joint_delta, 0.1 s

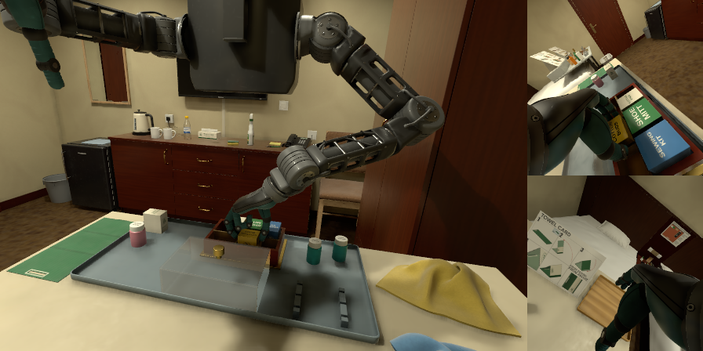R joints 90 33 -83 94 -122 79 -118, 629 -92 1212, 0 0 -100, 100 0 0, 96, tips 15 -12 123, 21 106 124, 4 106 125, -13 107 122. L joints 18 52 -62 115 68 -49 -46, 296 100 867, -3 -3 -100, 2 100 -3, 52, tips 15 -13 124, 24 -80 126, 6 -80 125, -10 -41 58. Torso joints 489. Camera 862 239 1204, -94 -18 -30, -20 98 4

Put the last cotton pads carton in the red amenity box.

L505509506521502490514512t500506500i500493500m500493500r500501506
